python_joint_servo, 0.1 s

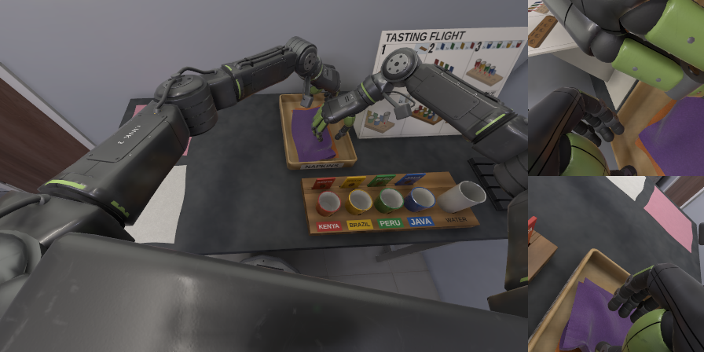R joints 76 34 -79 75 111 -74 -67, 513 -110 83, 1 -1 -100, -21 98 -1, 36, tips 15 22 124, 21 72 125, 4 72 125, -13 73 122, -28 75 109. L joints 79 0 -81 44 79 -43 -45, 678 -74 85, 44 10 -89, -21 98 0, 36, tips 15 -22 124, 21 -72 125, 4 -72 125, -13 -73 121, -28 -75 109. Torso joints 437. Base. Head 10 60. Camera 91 10 538, 49 9 -87, 17 -98 0
right.servo_j([1.334, 0.590, -1.379, 1.307, 1.942, -1.289, -1.175])
right.gripper.move(0.036)
right.move_thumb(0.015, 0.022, 0.124)
right.move_index(0.021, 0.072, 0.125)
right.move_middle(0.004, 0.072, 0.125)
right.move_ring(-0.013, 0.073, 0.122)
right.move_little(-0.028, 0.075, 0.109)
left.servo_j([1.372, -0.003, -1.418, 0.759, 1.384, -0.752, -0.791])
left.gripper.move(0.036)
left.move_thumb(0.015, -0.022, 0.124)
left.move_index(0.021, -0.072, 0.125)
left.move_middle(0.004, -0.072, 0.125)
left.move_ring(-0.013, -0.073, 0.121)
left.move_little(-0.028, -0.075, 0.109)
torso.move(0.437)
base.move(0.000, 0.000, 0.000)
head.move(0.174, 1.048)

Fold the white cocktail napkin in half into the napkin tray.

right.servo_j([1.355, 0.571, -1.372, 1.319, 1.940, -1.297, -1.134])
right.move_thumb(0.015, 0.021, 0.124)
right.move_little(-0.028, 0.076, 0.109)
left.servo_j([1.390, 0.052, -1.411, 0.835, 1.379, -0.781, -0.762])
left.move_index(0.021, -0.073, 0.125)
left.move_ring(-0.013, -0.072, 0.121)
left.move_little(-0.027, -0.075, 0.109)
head.move(0.173, 1.047)
